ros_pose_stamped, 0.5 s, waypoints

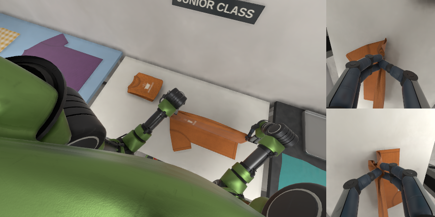R 426 -361 168, -10 0 -100, -100 -1 10, 0, tips 0 -6 142, 12 7 144, -12 7 144. L 422 78 168, -10 0 -99, 99 1 -10, 0, tips 0 4 141, 12 -5 144, -12 -6 144. Base. Camera 88 22 930, 38 16 -91, 38 -93 0
right_pose: {position: {x: 0.4257, y: -0.3612, z: 0.1677}, orientation: {x: 0.709, y: -0.703, z: -0.036, w: 0.034}}
right_gripper: {position: 0.0000}
right_thumb: {thumb_x: 0.0000, thumb_y: -0.0057, thumb_z: 0.1419}
right_index: {index_x: 0.0115, index_y: 0.0068, index_z: 0.1441}
right_middle: {middle_x: -0.0115, middle_y: 0.0073, middle_z: 0.1444}
left_pose: {position: {x: 0.4223, y: 0.0778, z: 0.1678}, orientation: {x: -0.704, y: -0.708, z: 0.037, w: 0.036}}
left_gripper: {position: 0.0000}
left_thumb: {thumb_x: 0.0000, thumb_y: 0.0044, thumb_z: 0.1410}
left_index: {index_x: 0.0115, index_y: -0.0048, index_z: 0.1441}
left_middle: {middle_x: -0.0115, middle_y: -0.0057, middle_z: 0.1442}
base: {forward: 0.0000, left: 0.0000, turn_left: 0.000}

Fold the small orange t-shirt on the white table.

right_pose: {position: {x: 0.4520, y: -0.3613, z: 0.1366}, orientation: {x: 0.707, y: -0.701, z: -0.064, w: 0.065}}
right_thumb: {thumb_x: 0.0000, thumb_y: 0.0148, thumb_z: 0.1298}
right_index: {index_x: 0.0115, index_y: -0.0105, index_z: 0.1351}
right_middle: {middle_x: -0.0115, middle_y: -0.0112, middle_z: 0.1350}
left_pose: {position: {x: 0.4481, y: 0.0782, z: 0.1370}, orientation: {x: -0.703, y: -0.708, z: 0.042, w: 0.042}}
left_thumb: {thumb_x: 0.0000, thumb_y: -0.0155, thumb_z: 0.1289}
left_index: {index_x: 0.0115, index_y: 0.0116, index_z: 0.1356}
left_middle: {middle_x: -0.0115, middle_y: 0.0121, middle_z: 0.1350}
base: {forward: 0.0000, left: -0.0002, turn_left: 0.000}
